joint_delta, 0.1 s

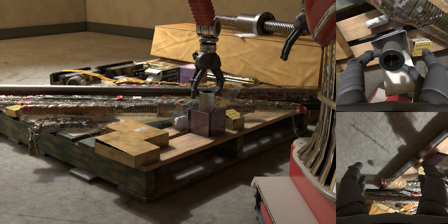R joints 90 11 -67 95 57 -106 -18, 583 15 299, 0 0 -100, 0 100 0, 126, tips 18 -74 147, 18 74 147, -18 74 147, -18 -74 147. L joints -55 147 36 73 -67 41 -32, 672 340 152, -1 0 -100, 49 -87 0, 87, tips 21 74 146, 18 -28 145, -18 -72 146, -18 28 145. Torso joints 12. Camera -1084 509 575, 96 -1 -27, -1 -100 0

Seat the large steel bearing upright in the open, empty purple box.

R500500499500500501500500 L501497496508491485506485t500500500i501561453m500500500r501440454
